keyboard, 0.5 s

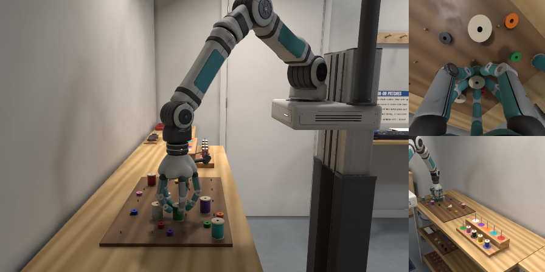R -71 344 819, 0 100 0, -32 0 -95, 34, tips 0 -23 147, 24 -8 147, 14 19 147, -16 22 146, -24 -8 147. Base. Camera 396, 0 18 98, 100 -1 0

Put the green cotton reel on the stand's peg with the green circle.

> r13 w1 x7 thumb 0 -1 0 index -5 2 0 middle 0 0 -1 ring 3 -4 0 little 3 1 0
